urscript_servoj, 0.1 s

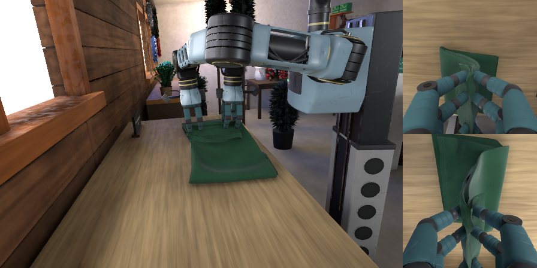R joints 92 11 -89 113 88 -91 -1, 330 40 167, 7 2 -100, -22 98 0, 3, tips 19 -11 129, 19 8 128, -19 7 128, -19 -9 128. L joints 104 29 -103 98 -75 83 -11, 450 67 168, -7 -1 -100, 21 -98 0, 4, tips 18 11 129, 19 -9 128, -19 -9 128, -19 8 128. Torso joints 682. Base. Camera 314 873 412, 13 -94 -31, -99 -12 -6
servoj([1.6122, 0.1948, -1.5471, 1.9723, 1.5419, -1.5848, -0.0130]) # right
rq_move(248) # right
set_thumb([0.019, -0.011, 0.129]) # right
set_index([0.019, 0.008, 0.128]) # right
set_middle([-0.019, 0.007, 0.128]) # right
set_ring([-0.019, -0.009, 0.128]) # right
servoj([1.8111, 0.5012, -1.7960, 1.7095, -1.3065, 1.4443, -0.1946]) # left
rq_move(247) # left
set_thumb([0.018, 0.011, 0.129]) # left
set_index([0.019, -0.009, 0.128]) # left
set_middle([-0.019, -0.009, 0.128]) # left
set_ring([-0.019, 0.008, 0.128]) # left
set_torso([0.682])
set_base([0.000, 0.000, 0.0000])

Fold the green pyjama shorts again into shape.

servoj([1.6129, 0.1904, -1.5473, 1.9689, 1.5432, -1.5864, -0.0122]) # right
rq_move(255) # right
set_thumb([0.019, 0.006, 0.120]) # right
set_index([0.019, -0.015, 0.114]) # right
set_middle([-0.019, -0.017, 0.113]) # right
set_ring([-0.019, 0.016, 0.113]) # right
servoj([1.8112, 0.5051, -1.7958, 1.7117, -1.3070, 1.4432, -0.1964]) # left
rq_move(255) # left
set_thumb([0.018, -0.006, 0.120]) # left
set_index([0.019, 0.016, 0.114]) # left
set_middle([-0.019, 0.016, 0.114]) # left
set_ring([-0.019, -0.016, 0.114]) # left
set_base([0.000, -0.001, -0.0002])
